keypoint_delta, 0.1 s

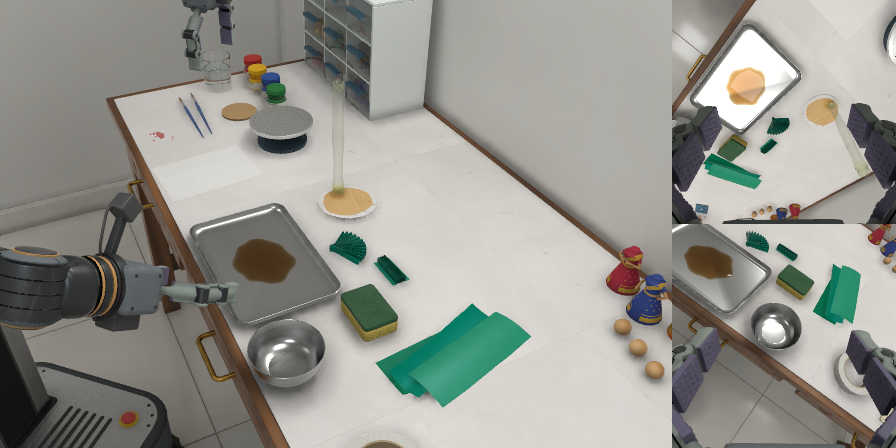R -168 562 608, 53 56 63, 84 -22 -50, 106. L -213 479 1099, 0 100 0, 32 0 95, 106. Camera 825, 0 61 79, 100 0 0

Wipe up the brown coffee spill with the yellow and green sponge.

L500500499
